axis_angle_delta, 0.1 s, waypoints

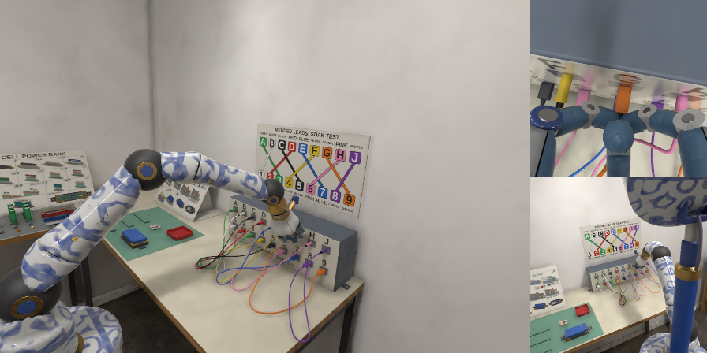R 722 -162 130, 57 8 -82, -25 -93 -26, 9, tips 0 -9 133, 5 7 131, 18 -11 96. Base. Camera 30 -677 561, 70 67 -24, 70 -71 6

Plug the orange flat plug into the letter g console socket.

position: 0.6 -0.2 0.0; rotation: -0.09 -0.57 -0.81 1.0; gripper: 1.3; thumb: 0.0 -0.7 0.0; index: 0.6 0.4 0.5; middle: 0.0 0.0 0.0
base: 0.0 0.0 0.0
